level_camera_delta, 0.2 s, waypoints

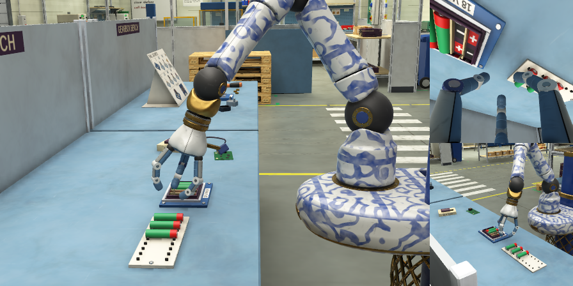R -105 383 1115, -36 93 -4, -8 -7 -99, 49, tips 0 -32 147, 28 17 147, -28 16 147. Base. Camera 1311, -1 24 97, 100 2 0

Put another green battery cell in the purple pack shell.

R492507445504499468499t500500500i500500500m500500500 B500500500
